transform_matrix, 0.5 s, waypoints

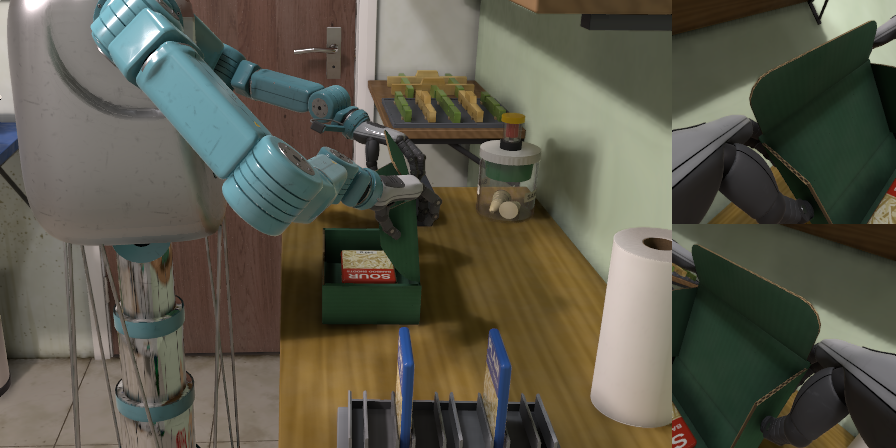R 448 -120 183, 34 33 -88, 91 14 40, 40, tips 14 20 124, 21 73 124, 4 77 124. L 491 106 182, 19 -43 -88, -79 46 -40, 56, tips 16 -11 124, 21 -81 125, 4 -81 125. Base. Camera 62 -1384 702, 19 91 -37, 98 -20 1
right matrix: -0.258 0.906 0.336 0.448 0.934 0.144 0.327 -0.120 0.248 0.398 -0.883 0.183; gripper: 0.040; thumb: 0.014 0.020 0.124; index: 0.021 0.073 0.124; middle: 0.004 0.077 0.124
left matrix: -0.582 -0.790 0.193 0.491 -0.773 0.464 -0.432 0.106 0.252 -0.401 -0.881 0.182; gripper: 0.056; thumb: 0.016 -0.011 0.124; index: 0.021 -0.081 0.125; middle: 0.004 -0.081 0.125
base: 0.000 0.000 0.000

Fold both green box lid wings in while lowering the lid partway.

right matrix: -0.255 0.905 0.340 0.445 0.935 0.142 0.325 -0.120 0.246 0.401 -0.883 0.181; gripper: 0.034; thumb: 0.015 0.023 0.124; index: 0.020 0.071 0.125; middle: 0.004 0.073 0.125
left matrix: -0.580 -0.791 0.195 0.489 -0.774 0.461 -0.433 0.106 0.252 -0.402 -0.880 0.181; gripper: 0.047; thumb: 0.015 -0.017 0.124; index: 0.021 -0.076 0.125; middle: 0.004 -0.076 0.125
